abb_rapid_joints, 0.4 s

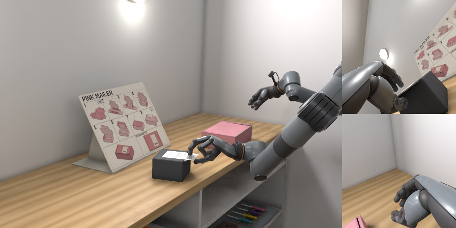R joints 7 35 -28 124 -9 -78 113, 580 -208 998, 56 37 -74, 55 -83 0, 18, tips 17 29 124, 25 64 125, 6 64 124, -14 64 121. L joints 13 74 -63 100 -46 -83 135, 538 450 928, 67 52 -53, -43 -32 -85, 24, tips 16 -27 123, 25 -67 125, 6 -67 125, -13 -40 67. Torso joints 701. Base. Camera -142 1747 1406, 50 -84 -22, -85 -52 2
T_ROB_R: MoveAbsJ [7.1,35.5,-28.0,123.5,-8.8,-77.7,113.1], vmax, fine, tool0;
T_ROB_R: g_MoveTo 18.4;
T_ROB_R: Set_thumb [16.6,29.1,123.6];
T_ROB_R: Set_index [25.1,64.3,124.9];
T_ROB_R: Set_middle [5.6,63.8,124.5];
T_ROB_R: Set_ring [-14.1,63.9,120.7];
T_ROB_L: MoveAbsJ [13.0,73.9,-63.5,99.9,-46.2,-82.8,134.7], vmax, fine, tool0;
T_ROB_L: g_MoveTo 24.0;
T_ROB_L: Set_thumb [16.5,-26.7,123.3];
T_ROB_L: Set_index [25.4,-67.2,124.7];
T_ROB_L: Set_middle [5.6,-67.3,124.6];
T_ROB_L: Set_ring [-13.1,-40.2,66.5];
Set_torso [701.3];
Set_base [0.0,0.0,0.0];

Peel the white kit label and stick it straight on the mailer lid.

T_ROB_R: g_MoveTo 18.3;
T_ROB_R: Set_thumb [16.5,29.2,123.6];
T_ROB_R: Set_index [25.0,64.7,125.0];
T_ROB_R: Set_ring [-14.3,63.5,120.9];
T_ROB_L: MoveAbsJ [13.0,73.9,-63.5,100.0,-46.2,-82.8,134.7], vmax, fine, tool0;
T_ROB_L: g_MoveTo 13.4;
T_ROB_L: Set_thumb [16.5,-31.7,123.3];
T_ROB_L: Set_index [24.7,-60.8,124.7];
T_ROB_L: Set_middle [5.6,-60.9,124.6];
T_ROB_L: Set_ring [-13.1,-40.2,66.6];
